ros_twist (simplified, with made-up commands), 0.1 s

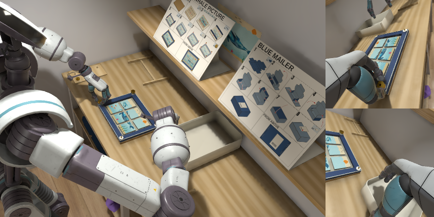R 616 -53 134, 0 1 -100, 82 58 0, 110, tips 22 -7 153, 34 123 155, 9 123 155. L 449 399 61, 0 0 -100, -71 71 0, 15, tips 21 -40 153, 34 -77 154, 9 -75 154. Base. Camera -25 -972 1342, 40 61 -68, 86 -51 5

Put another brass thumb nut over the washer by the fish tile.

right_twist: {linear: {x: 0.000, y: 0.000, z: 0.000}, angular: {x: 0.00, y: 0.00, z: 0.00}}
right_gripper: {position: 0.110}
right_thumb: {thumb_x: 0.000, thumb_y: 0.000, thumb_z: 0.000}
right_index: {index_x: 0.000, index_y: 0.000, index_z: 0.000}
right_middle: {middle_x: 0.000, middle_y: 0.000, middle_z: 0.000}
left_twist: {linear: {x: -0.005, y: -0.002, z: 0.001}, angular: {x: 0.00, y: 0.00, z: 0.00}}
left_gripper: {position: 0.000}
left_thumb: {thumb_x: 0.000, thumb_y: 0.000, thumb_z: 0.000}
left_index: {index_x: 0.000, index_y: 0.000, index_z: 0.000}
left_middle: {middle_x: 0.000, middle_y: 0.000, middle_z: 0.000}
cmd_vel: {linear: {x: 0.000, y: 0.000}, angular: {z: 0.00}}
